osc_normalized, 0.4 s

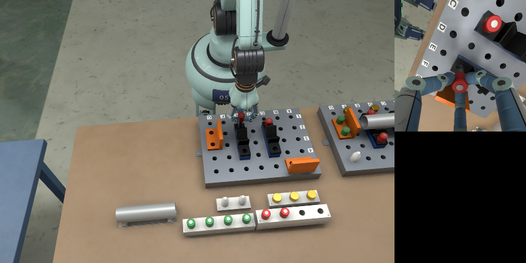R 275 -6 132, -2 1 -100, 100 0 -2, 18, tips 0 -18 145, 15 8 144, -14 8 144. Base. Camera 921 -195 961, -59 4 -81, 10 99 -3

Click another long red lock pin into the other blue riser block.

[-0.002, -0.001, -0.129, 0.000, 0.000, 0.000, 0.95, 0.000, 0.000, 0.000, 0.000, 0.000, 0.000, 0.000, 0.000, 0.000, 0.000, 0.000, 0.000]
